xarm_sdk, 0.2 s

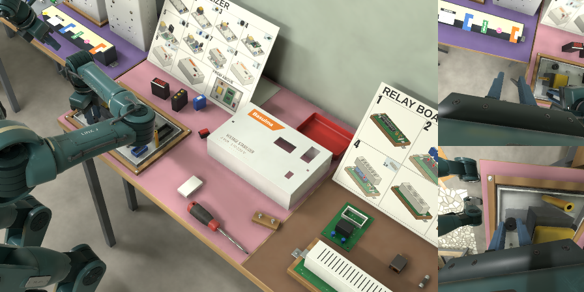R 408 19 31, 0 0 -100, 95 31 0, 23. L 447 220 178, 43 -1 -90, 0 -100 1, 30. Base. Camera -172 -1015 1214, 48 44 -76, 67 -74 0
right.set_servo_cartesian([408.1, 19.2, 31.3, 179.9, 0.2, 107.9])
right.set_gripper_position(180)
left.set_servo_cartesian([446.7, 219.7, 178.3, 179.3, -25.5, 0.4])
left.set_gripper_position(235)
base.move(0.0, 0.0, 0.0)

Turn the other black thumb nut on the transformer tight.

right.set_servo_cartesian([408.2, 20.6, 31.3, 179.9, 0.2, 80.9])
right.set_gripper_position(0)
left.set_servo_cartesian([446.7, 219.9, 178.2, 179.3, -25.5, 0.5])
base.move(0.1, -0.2, 0.0)
